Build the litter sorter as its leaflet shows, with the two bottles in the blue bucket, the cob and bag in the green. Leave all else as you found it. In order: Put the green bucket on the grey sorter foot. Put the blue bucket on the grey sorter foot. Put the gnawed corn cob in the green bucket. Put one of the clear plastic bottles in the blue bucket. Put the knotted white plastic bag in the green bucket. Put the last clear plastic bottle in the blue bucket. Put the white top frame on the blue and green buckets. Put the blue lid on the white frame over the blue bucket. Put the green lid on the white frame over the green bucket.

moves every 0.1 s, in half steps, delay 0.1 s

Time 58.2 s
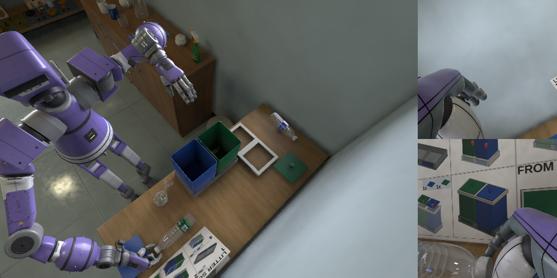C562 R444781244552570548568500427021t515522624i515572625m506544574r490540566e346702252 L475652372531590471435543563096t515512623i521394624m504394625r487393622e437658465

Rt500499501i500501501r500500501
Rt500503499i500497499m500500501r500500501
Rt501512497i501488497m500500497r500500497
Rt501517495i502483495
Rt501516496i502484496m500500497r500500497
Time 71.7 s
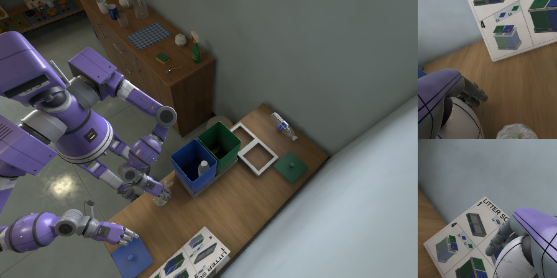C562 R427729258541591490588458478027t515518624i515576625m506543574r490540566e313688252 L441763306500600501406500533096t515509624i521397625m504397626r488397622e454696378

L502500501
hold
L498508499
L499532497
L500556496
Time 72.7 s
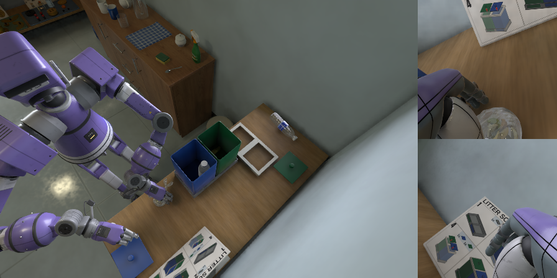C562 R427729258541591490588458478027t515518624i515576625m506543574r490540566e313688252 L441781305500600500406500533087t515503625i521403626m504400626r488401622e449704377

Lt500498500i500499500m500501500r500502500
Lt500501500i500499500
Lt500497500i500505500m500505500r500504500
Lt500491500i500510500m500511500r500510500
Lt500490500i500510500m500512500r500512500
Lt500491500i500510500m500512500r500512500
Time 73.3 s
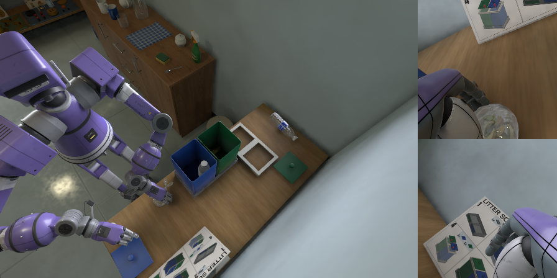C562 R427729258541591490588458478027t515518624i515576625m506543574r490540566e313688252 L441782305500600500406500533075t515498625i521409626m504407626r488408622e448705377

Lt500491500i500510500m500512500r500512500
Lt500491500i500510500m500512500r500512500
Lt500491500i500511500m500512500r500507500
Lt500491499i500506499m500506499r500505500
Lt500490499i500507499m500505499r500504500
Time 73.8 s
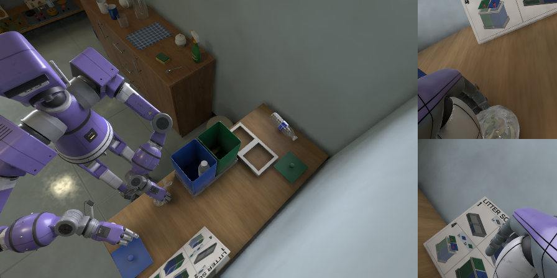C562 R427729258541591490588458478027t515518624i515576625m506543574r490540566e313688252 L441782305500600500406500533048t515487625i521423626m504425626r488427622e448705377

Lt500497499i500503499m500502499r500504500
Lt500495499i500506499m500504499r500506500
Lt500489499i500509499m500506499
Lt500485498i500510499m500506499r500504500
Lt500486498i500509499m500506499r500503500
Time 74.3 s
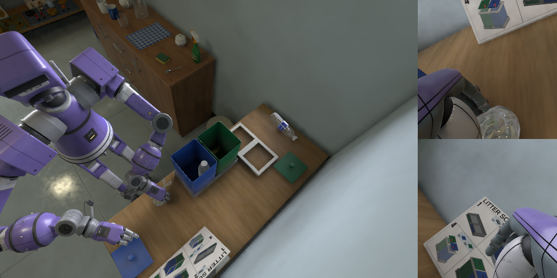C562 R427729258541591490588458478027t515518624i515576625m506543574r490540566e313688252 L441782305500600500406500533038t516483624i521430625m504430625r488433622e448705377

Lt500487498i500508499m500506499r500505500
Lt500488498i500508498m500506499r500505499
Lt500488498i499508498m500506499r500505499
Lt500488497i499508498m500506499r500505499
Lt500488497
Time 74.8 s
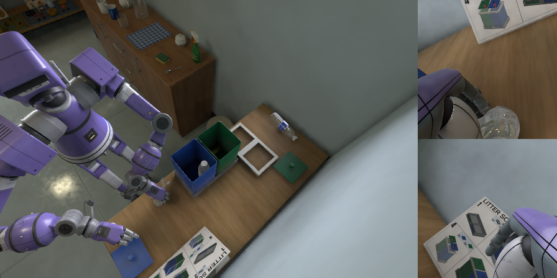C562 R427729258541591490588458478027t515518624i515576625m506543574r490540566e313688252 L441782305500600500406500533025t516476624i521436625m504435625r487437622e448705377

L500492500i500507499m500505499r500504500
L500464500t500489498
L500434500500506500500t500489498i500507498m500505499r500503500
L499416502503520504500t500488498i500508498m501505499r500503499e539448516
L502414505503532506500t500488497i500508498m501505499r500504499e545436522
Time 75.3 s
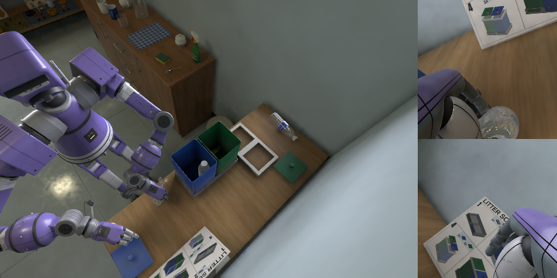C562 R427729258541591490588458478027t515518624i515576625m506543574r490540566e313688252 L441775305500600500406500535020t516473624i521439625m504438625r487441622e450703378

L503414506503538506500t500487497i500508498m500505499e546432529
L503416511505540507500i500508498m500506499r501504500
L503416515505540507500t500487497i500508498m500506498
L503416520505538507500t500486497i499509498
L505416525506538506500r500503499e528428545
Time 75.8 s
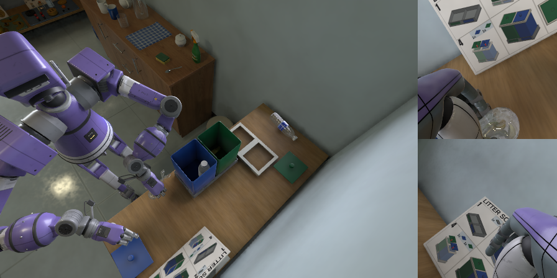C562 R427729258541591490588458478027t515518624i515576625m506543574r490540566e313688252 L441752308495600504423494563017t517473624i521440625m504441626r487444623e461686386

L506420531508538506500t500485496i499509497m500506498r500504499
L508422536508540506500i500510497
L507424542506540506500t500485496
L509430548507538504500r500503499
L510436553509538505500t500484496m501506498
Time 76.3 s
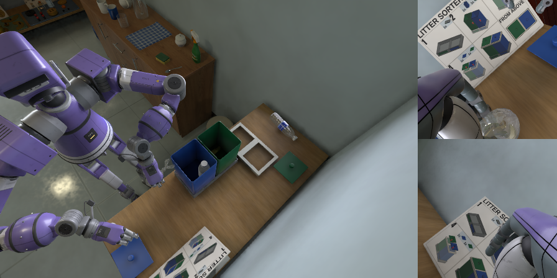C562 R427729258541591490588458478027t515518624i515576625m506543574r490540566e313688252 L442731317494599512451487586015t517473624i521442626m504442625r487446622e466668400

L511440560509540505500e499448570
L511446565508538502500r501503499
L512452572508538502500i500510497
L512456575510540503500
L513464577511540501500
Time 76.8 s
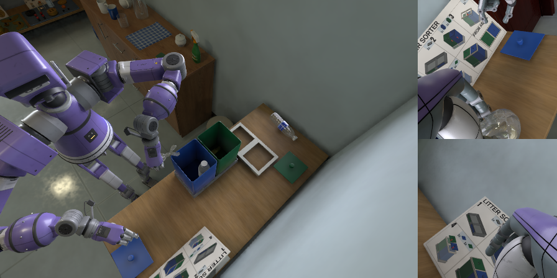C562 R427729258541591490588458478027t515518624i515576625m506543574r490540566e313688252 L445715333497598520484480597015t517472624i521442626m504443626r487447622e465657419

L515470578509538500500m500506498
L514474580509538500500t499483496
L513478582512538499500r500503499
L514480584512540499500e470494561
L511482581510538498500i499510496m500507497r500504499e468492556
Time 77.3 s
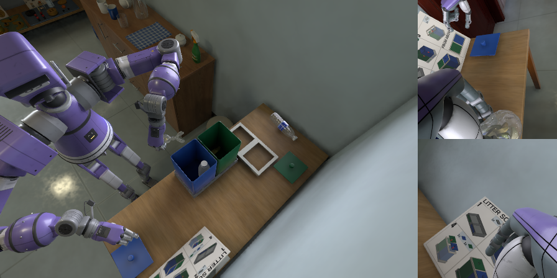C562 R427729258541591490588458478027t515518624i515576625m506543574r490540566e313688252 L448707355507596527519472594015t517473625i522442626m504443626r487447622e459655438

L512478579508536498500t499482495e467498553
L511480569508532498500
L506486540507518499500
L502496513504506500500
hold
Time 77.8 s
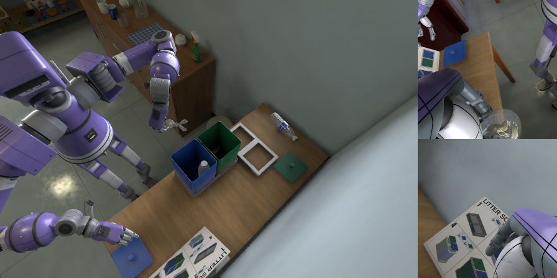C562 R427729258541591490588458478027t515518624i515576625m506543574r490540566e313688252 L450702373517594529544467583014t517473625i522443625m504444626r487449622e451655450

hold
L502500501
hold
B500501499
B502505497
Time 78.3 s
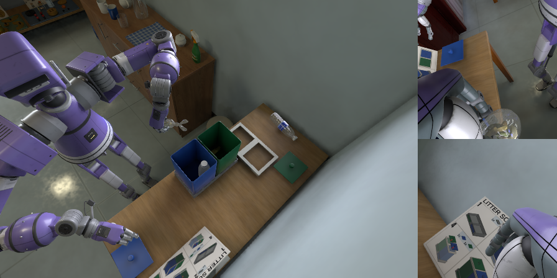C562 R427729258541591490588458478027t515518624i515576625m506543574r490540566e313688252 L451702373517594530545466583014t517473625i522443625m504444626r487449622e451654450

L500500500 B504509494
B506514490
B508518487
B510522484
B511525482
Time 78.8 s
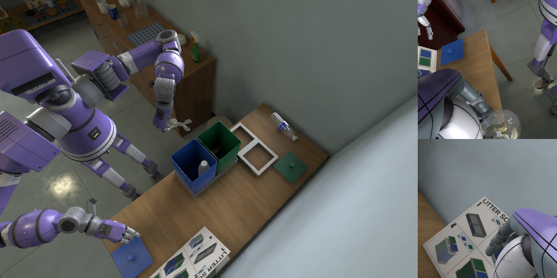C562 R429729260541591489587458476027t515518624i515576625m506543574r490540566e314688257 L456702374517594530547466581014t517473625i522443625m504444626r487449622e458654451

B512528480
B514531477
B515533476
B516536474
B517538473
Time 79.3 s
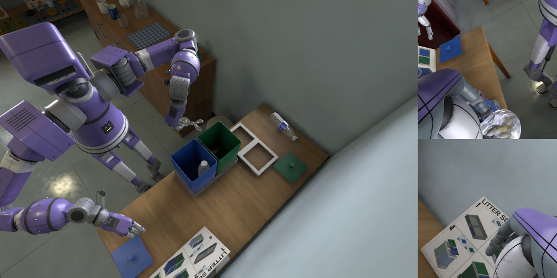C562 R434729265540591486585458469027t515518624i515576625m506543574r490540566e320688270 L470702376520594528553466577014t517473625i522443625m504444626r487449622e479654453

B517538473
B517538472
B517538472
B517536474
B516536475
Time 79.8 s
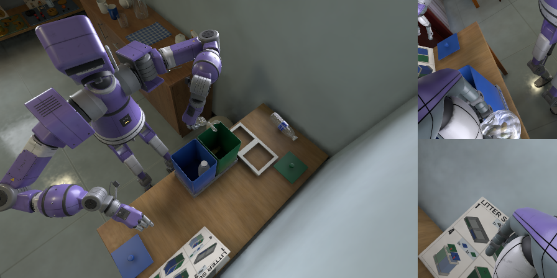C562 R442729271538591482581458460027t515518624i515576625m506543574r490540566e328688288 L489702378522594526561466572014t517473625i522443625m504444626r487449622e505654453

B515533476
B514531477
B512528479
B511525482
B510522484
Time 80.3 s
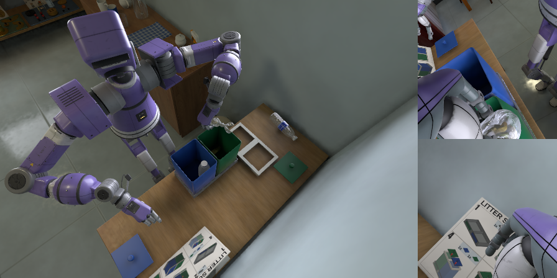C562 R449729275536591478578458453027t515518624i515576625m506543574r490540566e337688302 L505702378524594524567466566014t517473625i522443625m504444626r487449622e528654451

B508518487
B506514490
B504509494
B502504497
hold
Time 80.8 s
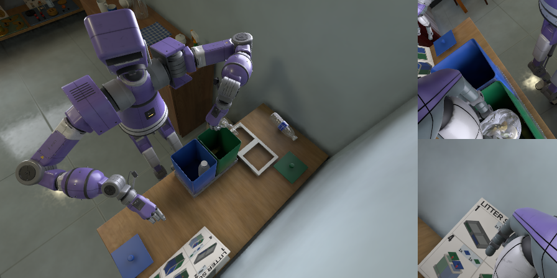C562 R453729277535591477576458450027t515518624i515576625m506543574r490540566e343688309 L514702377525594523570466563014t517473625i522443625m504444626r487449622e540654449

hold
hold
hold
L503504499
L504526493
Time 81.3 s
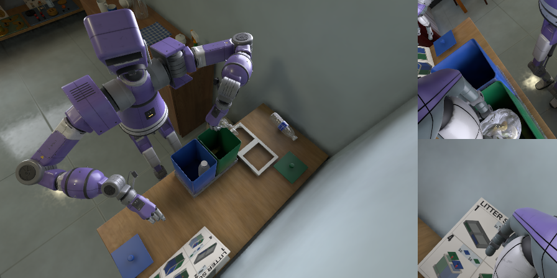C562 R453729277535591477575458450027t515518624i515576625m506543574r490540566e343688309 L513702377526594523570466563014t517473625i522443625m504444626r487449622e540654449

L506552489
L505574491
L502586496
L500592500
L499592502
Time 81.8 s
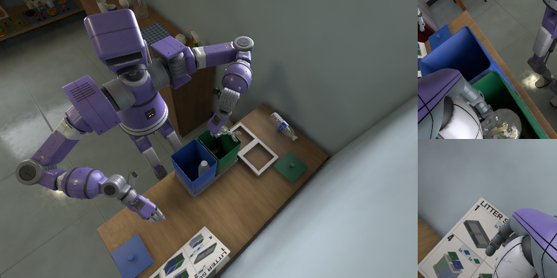C562 R453729277535591477575458450027t515518624i515576625m506543574r490540566e343688309 L515717375526594523570465563014t517473625i522443625m504444626r487449622e541659448

L500588500e501524494
L500592500e502524488
L500590500
L499586502
L500574500
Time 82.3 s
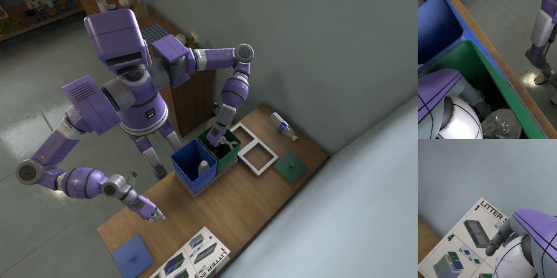C562 R453729277535591477575458450027t515518624i515576625m506543574r490540566e343688309 L515742375526594523570465563014t517473625i522443625m504444626r487449622e541667445

L500562500
L500552500
L500540500
L500524500
hold
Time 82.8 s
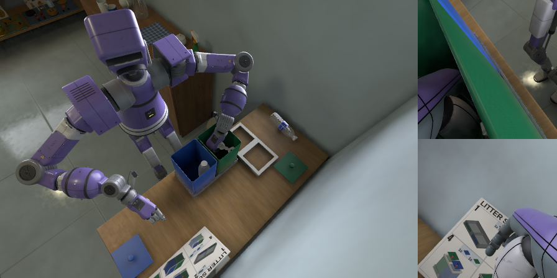C562 R453729277535591477575458450027t515518624i515576625m506543574r490540566e343688309 L515758375526594523570466563014t517473625i522443625m504444626r487449622e541674442

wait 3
L500500500r501502499
L502496501t499485496i499506498m500503498r500499500
L502470501t498495498i499496499m500494499r500489500
L500438500t498506500i499485500m500485500r500477501
L500422500t498513499i499481499m501480499r501475499e500464516
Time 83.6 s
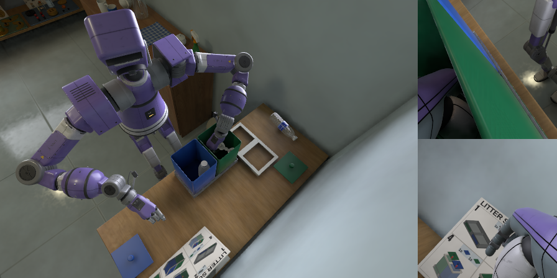C562 R453729277535591477575458450027t515518624i515576625m506543574r490540566e343688309 L515756376526594523570466563018t517473625i521440626m503441626r487444623e541673442

L500416500t499516499i500478499m501482499
L500414500t499513499m501485499r501490498
L500414500t500505500i500496500m500494500
L500416500t500499500i500502500m499500500r500498500
L500416500i500503500
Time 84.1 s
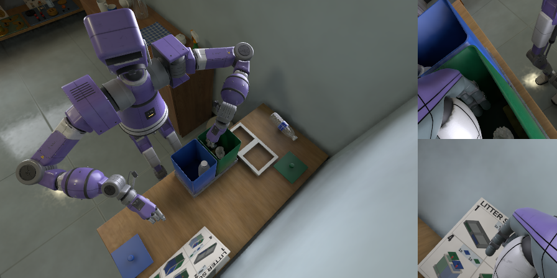C562 R453729277535591477575458450027t515518624i515576625m506543574r490540566e343688309 L515734376526594522570466563062t514491624i521414625m505415625r488417621e541665447

L500418500i500502500m500502500
L501430498
L500458500
hold
hold
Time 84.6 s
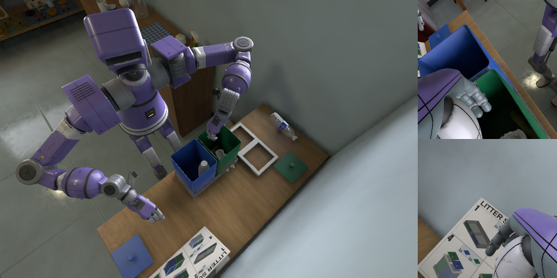C562 R453729277535591477575458450027t515518624i515576625m506543574r490540566e343688309 L515715376526594522570466563056t515489624i521418625m504418625r488417622e540659449

hold
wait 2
Lt500502501i499496501m500505499r500501500
Lt500509501i498489501m500518489r500516495
Lt500517500i496485500m501531472r501537477
Lt501519499i496482498m502531461r502538458
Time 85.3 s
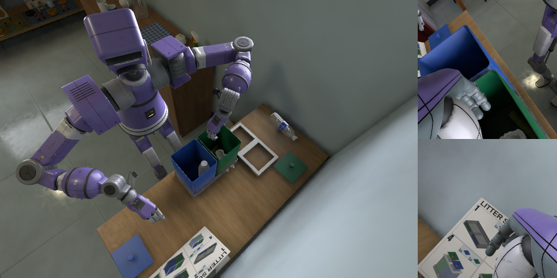C562 R453729277535591477575458450027t515518624i515576625m506543574r490540566e343688309 L515715376526594523570466563058t515492625i520412626m504426622r488422620e540659448

Lt501514498i497488498m502518464r502523456
Lm501506479
hold
Lm500500497r500500495
L501494498500498500500t500497501i500502501r500499496
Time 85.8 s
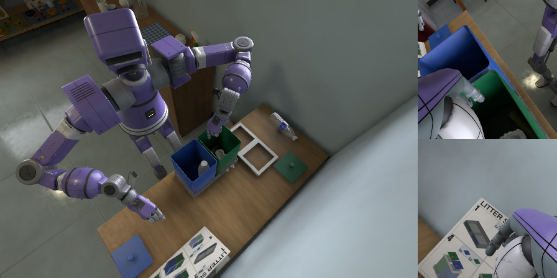C562 R453729277535591477575458450027t515518624i515576625m506543574r490540566e343688309 L515715376526594523570466563072t515512623i516395624m506456576r490461570e540659448

L504470500502484505500t499492501i499508501e498484508
L508442502502470510500
L510428503501464512500t500494501i500505501m500500499r500500499
L511428506501464512500t500498500i500496499m500500501r501500500
L516428508501462512500t500497500i500496498m500500501
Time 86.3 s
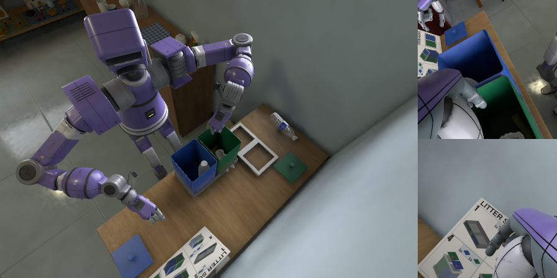C562 R453729277535591477575458450027t515518624i515576625m506543574r490540566e343688309 L515705376516595527560469574057t515504624i515407627m506457574r490460566e539656451

L519430510501462512500t500497500
L528436515501462512500t500498500i500498499r499500500
L537440520501464512500r499500500
L547454527499464511500i500496498
L555466534496464512500t500498500i500493498m500500499
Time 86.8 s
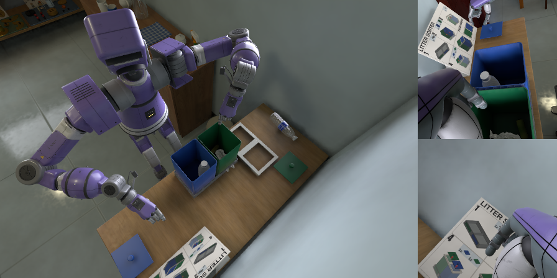C562 R453729277535591477575458450027t515518624i515576625m506543574r490540566e343688309 L521687380495596529533474591054t515501625i515407627m506457575r490460566e537654458

L559482538496464512500t500493501i500499500m500500498r500500499
L562496540494462511500t500501500i500496498m500500499r501500500
L565510539495462509500m500500501
L563520538495464509500i500497498m500500501r500500501
L561528539494464508500
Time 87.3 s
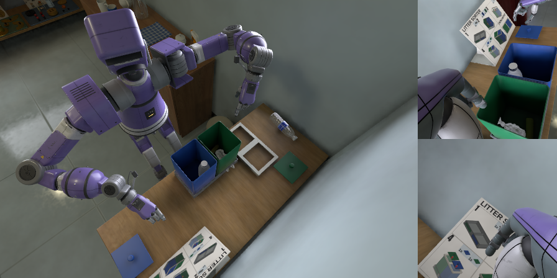C562 R453729277535591477575458450027t515518624i515576625m506543574r490540566e343688309 L536683390477595519503481598053t515499625i515406627m506457574r491460566e530658470

L557532537492462507500
L555534536492462507500i500496498
L553538537492464507500t500496500i500496499r500500499e472518535
L553542537492462507500t500490501i500502501m500500497r500500497e471520532
L552542534491464504500t500485501i500508501e471518530
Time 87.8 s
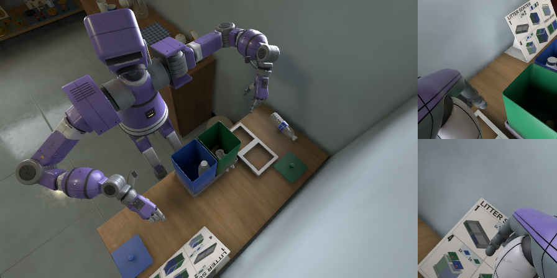C562 R453729277535591477575458450027t515518624i515576625m506543574r490540566e343688309 L551691399465594502470487594053t515500625i515407627m506457574r490460566e522662481

L551544536489462503500t500504499i500493498m500500501r500500501
L549548535489462503500t500509499i500494498
L547544534489462503500i500495498
L547546534489464503500t500503500i500500499
L547550534488462501500t500495501i500503501m500500499r500500499
